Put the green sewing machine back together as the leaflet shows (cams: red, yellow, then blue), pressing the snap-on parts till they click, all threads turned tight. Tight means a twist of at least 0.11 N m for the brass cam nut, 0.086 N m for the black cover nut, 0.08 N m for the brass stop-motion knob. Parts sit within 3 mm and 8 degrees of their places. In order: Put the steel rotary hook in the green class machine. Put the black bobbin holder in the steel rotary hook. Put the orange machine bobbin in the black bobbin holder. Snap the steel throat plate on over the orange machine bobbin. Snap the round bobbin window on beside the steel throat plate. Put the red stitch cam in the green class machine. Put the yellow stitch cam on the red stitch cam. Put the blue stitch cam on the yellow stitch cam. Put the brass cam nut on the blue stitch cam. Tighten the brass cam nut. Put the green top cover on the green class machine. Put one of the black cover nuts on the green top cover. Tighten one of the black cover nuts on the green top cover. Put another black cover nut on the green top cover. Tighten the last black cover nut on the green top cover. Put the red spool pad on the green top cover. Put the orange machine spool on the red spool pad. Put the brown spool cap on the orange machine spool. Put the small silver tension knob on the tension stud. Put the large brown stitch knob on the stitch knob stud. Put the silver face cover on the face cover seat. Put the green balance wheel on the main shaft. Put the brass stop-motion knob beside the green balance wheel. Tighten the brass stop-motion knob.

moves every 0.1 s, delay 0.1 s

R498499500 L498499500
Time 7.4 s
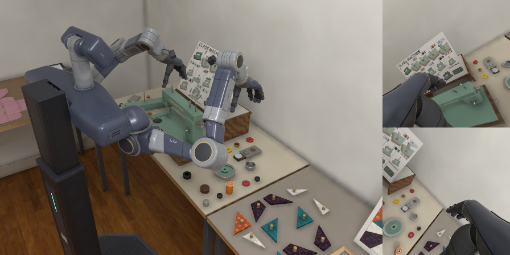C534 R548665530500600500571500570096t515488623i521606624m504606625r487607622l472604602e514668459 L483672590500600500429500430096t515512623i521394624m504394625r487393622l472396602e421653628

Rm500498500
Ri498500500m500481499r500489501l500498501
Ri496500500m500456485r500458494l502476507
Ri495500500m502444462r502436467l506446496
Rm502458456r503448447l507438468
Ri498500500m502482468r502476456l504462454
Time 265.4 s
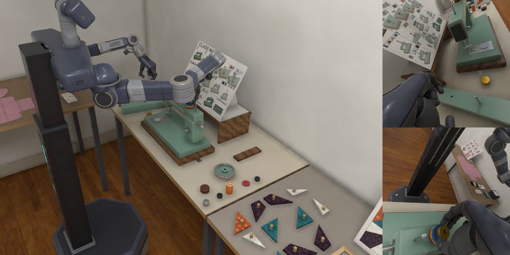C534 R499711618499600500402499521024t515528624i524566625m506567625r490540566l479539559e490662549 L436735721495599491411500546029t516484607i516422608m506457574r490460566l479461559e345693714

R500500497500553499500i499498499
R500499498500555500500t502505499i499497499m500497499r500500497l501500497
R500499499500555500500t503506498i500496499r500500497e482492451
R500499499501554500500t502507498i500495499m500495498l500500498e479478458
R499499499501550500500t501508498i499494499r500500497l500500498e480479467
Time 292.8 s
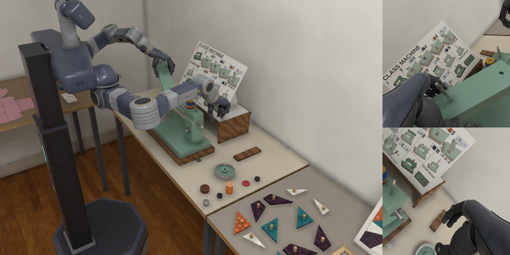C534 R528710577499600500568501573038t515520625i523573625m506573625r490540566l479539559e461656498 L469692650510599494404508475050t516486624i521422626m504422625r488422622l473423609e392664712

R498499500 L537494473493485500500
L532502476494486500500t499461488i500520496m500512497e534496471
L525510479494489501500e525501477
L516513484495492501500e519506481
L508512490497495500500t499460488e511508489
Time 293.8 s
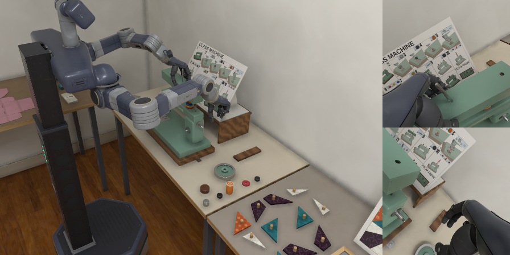C534 R528710577499600500568501573038t515520625i523573625m506573625r490540566l479539559e461656498 L489696634511598483415500448050t515486624i521422626m504422625r487421622l473422609e416662693

hold
hold
L497497501
hold
L498498501
hold
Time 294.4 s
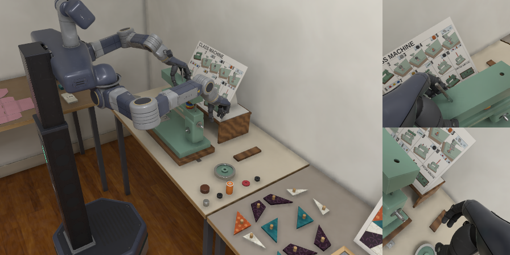C534 R528710577499600500568501573038t515520625i523573625m506573625r490540566l479539559e461656498 L488696634510598483415500448050t515486624i521422626m504422625r487421622l473422609e416662693

hold
L499500501499499499500
L499501501498499499500
L498504501
L498507500499499499500
L498510500
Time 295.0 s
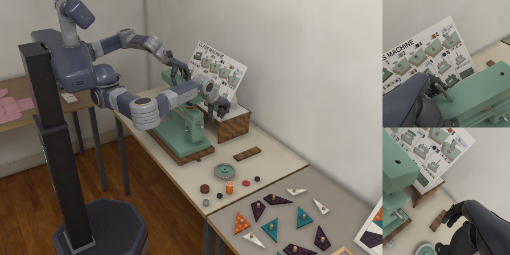C534 R528710577499600500568501573038t515520625i523573625m506573625r490540566l479539559e461656498 L489698634512598482415500447050t515486624i521422626m504422625r487421622l473422609e416663693

L499512501499500500500
L499513501
L498514501t501460488
L498510500
L498506500e500502500
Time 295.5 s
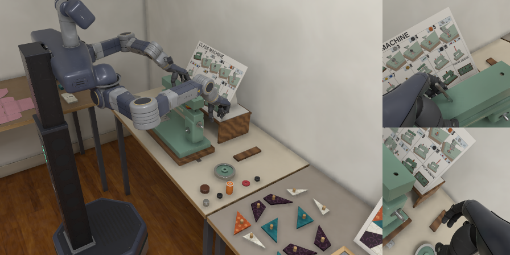C534 R528710577499600500568501573038t515520625i523573625m506573625r490540566l479539559e461656498 L489706634512597481415500447050t515486624i521422626m504422625r487421622l473422609e415668694

L498502500e500500500
Le500499500
hold
hold
hold
hold
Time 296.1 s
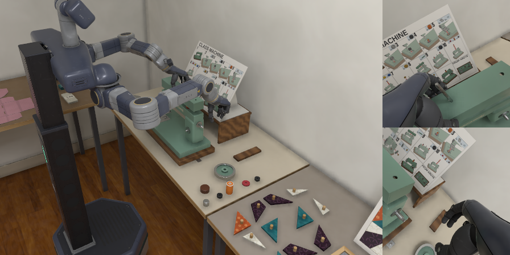C534 R528710577499600500568501573038t515520625i523573625m506573625r490540566l479539559e461656498 L489707634512597481415500447050t515486624i521422626m504422625r487421622l473422609e415669694

L498499500
hold
L498500501501500500500
L498501501
L498502500
L498503500
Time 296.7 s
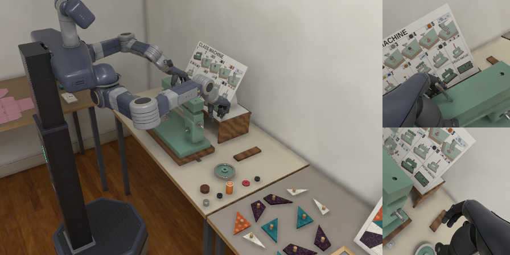C534 R528710577499600500568501573038t515520625i523573625m506573625r490540566l479539559e461656498 L489708634512598482415500447050t515486624i521422626m504422625r487421622l473422609e415669694

L498502500
hold
L499499501
hold
hold
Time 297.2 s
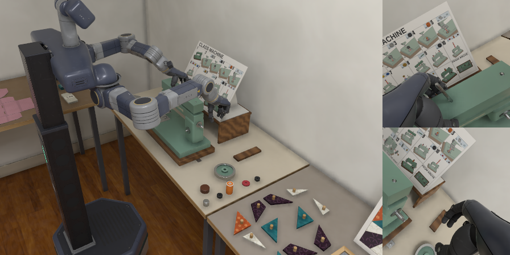C534 R528710577499600500568501573038t515520625i523573625m506573625r490540566l479539559e461656498 L489710634512598482415500447050t515486624i521422626m504422625r487421622l473422609e415670694

L498498500
hold
L498499500
L498500500
L498501500
L498502500
L498502501
L498502501
